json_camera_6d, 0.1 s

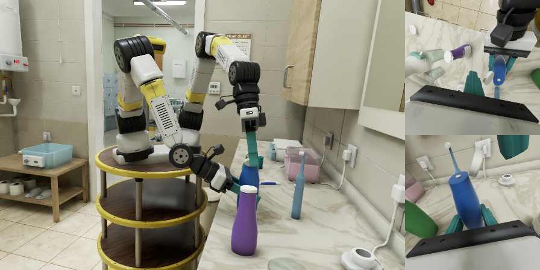R 162 188 792, 87 48 8, -2 19 -98, 44. L 144 76 705, 8 99 -15, 16 13 98, 0. Camera 408, 5 -98 -19
{"right": {"position": [0.162, 0.188, 0.792], "rotation": [0.489, -0.855, -0.173, -0.016, 0.189, -0.982], "gripper": 0.044}, "left": {"position": [0.144, 0.076, 0.705], "rotation": [-0.984, 0.103, 0.147, 0.161, 0.134, 0.978], "gripper": 0.000}}

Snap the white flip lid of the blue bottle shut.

{"right": {"position": [0.161, 0.188, 0.792], "rotation": [0.488, -0.856, -0.172, -0.016, 0.188, -0.982], "gripper": 0.039}, "left": {"position": [0.146, 0.076, 0.712], "rotation": [-0.984, 0.103, 0.148, 0.161, 0.134, 0.978], "gripper": 0.000}}
